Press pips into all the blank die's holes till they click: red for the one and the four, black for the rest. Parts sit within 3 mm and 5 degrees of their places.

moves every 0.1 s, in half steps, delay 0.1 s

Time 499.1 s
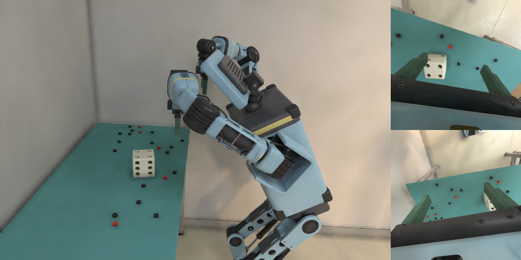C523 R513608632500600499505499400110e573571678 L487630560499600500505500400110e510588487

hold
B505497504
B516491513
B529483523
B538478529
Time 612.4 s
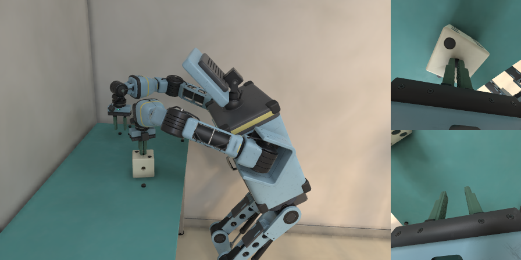C523 R409664622500600500400500501036e474612664 L446672576500600500589500546007e488606513

R523494476488518510540 L503470462
R533490465482524513540 L507452423500500500529
R540488460481528515539 L510456400
R539492461481528515500 L509470395
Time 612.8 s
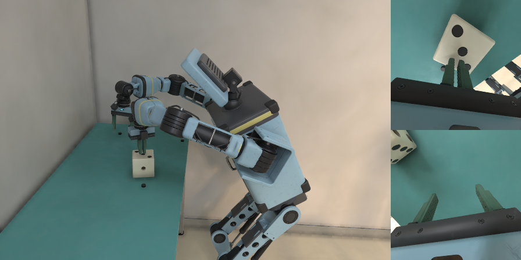C523 R414662616490599490402492516093e479611673 L447665565500600500589500545022e490600498

R537496462479528514500 L508480394e526476408
R537496462479528514500 L507488392
R538496463481528515500 L509496391
R538498463481528515500 L509502391
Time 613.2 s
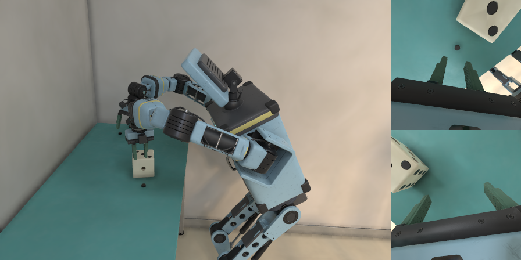C523 R422661608475595480409484539110e484612680 L448661541500600500589500545036e496597477

R537500462479528514500 L508510399
R537500462479528514500 L507514410
R536502464479528514500 L507512436
R537504465481528515500e504496502 L503508462e516498477
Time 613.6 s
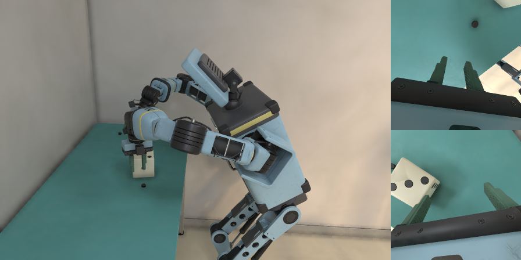C523 R431661599459587474422482560110e486613683 L450663520500600501589500546036e503599462

R537506467481528515500 L502504483e508494493
R537504467479528514500 Le501500498
R537508467480528513500
R535508466481528515500
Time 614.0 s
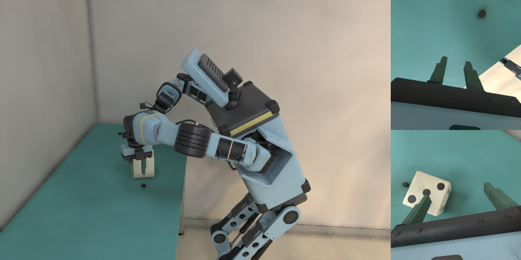C523 R439661592443578472439483578110e485612681 L451664516500600500589500545036e503599461

R534512468481528515500
R534512468479528514500
R535516470479528514500
R534518472481528515500
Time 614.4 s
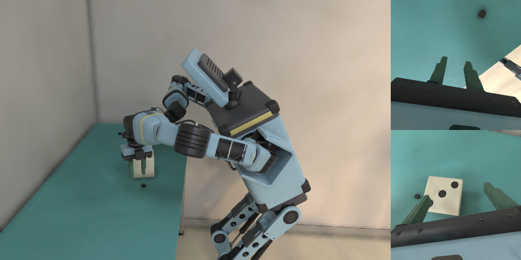C523 R447664584429566476459490591110e477616672 L451664516500600500589500545036e503599461

R529518472482526513500e458516423
R524518474483524512500
R518514482489518508500
R512510490494510504500
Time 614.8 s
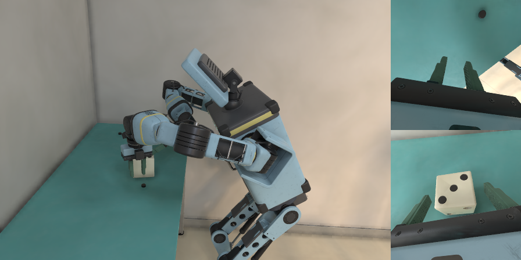C523 R453668578419556482478498597110e469620657 L451664516500600500589500545036e503599461

R504504496496504503500
hold
hold
hold
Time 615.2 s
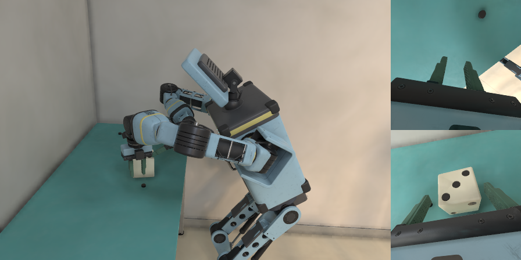C523 R454669578418554484481500598110e468621655 L451664516500600500589500545036e503599461

hold
R495510502
R487526500
R475546497
R468560493e496532498
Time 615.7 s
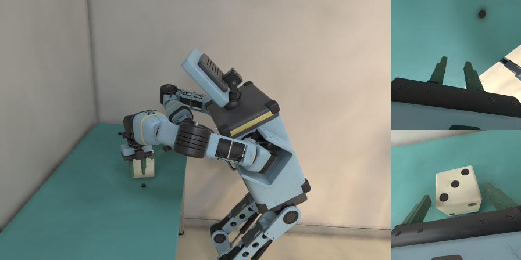C523 R451674577418554484481500598110e468625655 L451664516500600500589500545036e503599461

R468560493e497530492
R471552495e498526495
R479538496
R488522496
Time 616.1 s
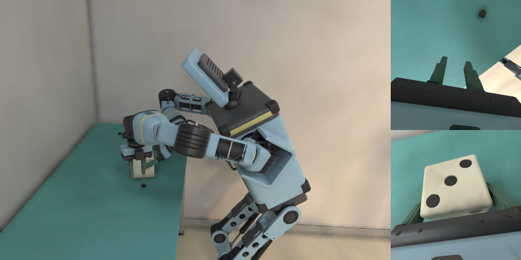C523 R445686576418554484481500598110e467630654 L451664516500600500589500545036e503599461

hold
R500502500
R500500500500502500475
hold
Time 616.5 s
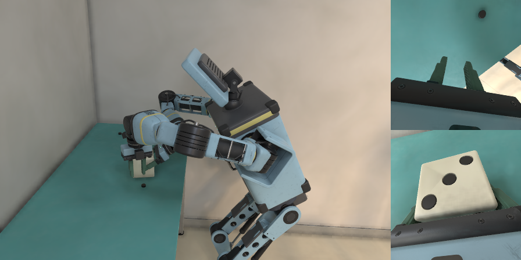C523 R444687576417554484481500598105e467631654 L451664516500600500589500545036e503599461

hold
hold
R500498500
R500490500499500497500
R500482500502500492500
